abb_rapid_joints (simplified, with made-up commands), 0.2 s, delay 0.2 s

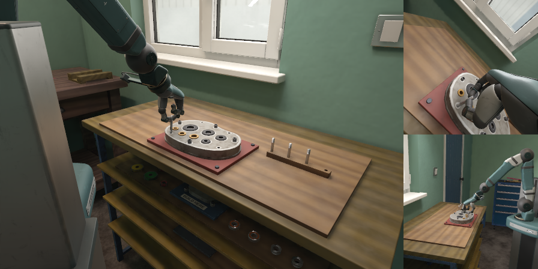R joints 52 0 138 5 0, 329 -316 88, 0 0 -100, 62 -78 0, 0, tips 18 36 106, 19 54 108, 6 44 65. Torso joints 552. Base. Camera -421 -224 385, 88 -22 -41, -24 -97 1
MoveAbsJ [51.7,-0.1,138.1,5.0,0.0], v10, fine, tool0;
g_MoveTo 0.0;
Set_thumb [18.1,35.5,106.4];
Set_index [19.2,53.8,108.0];
Set_middle [6.3,44.4,64.7];
Set_torso [552.1];
Set_base [0.0,0.0,0.0];

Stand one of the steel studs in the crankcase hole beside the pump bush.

MoveAbsJ [51.4,-0.2,138.9,4.3,0.2], v20, fine, tool0;
g_MoveTo 0.2;
Set_thumb [18.7,39.0,105.3];
Set_index [19.8,49.8,105.8];
Set_middle [6.3,44.5,64.7];
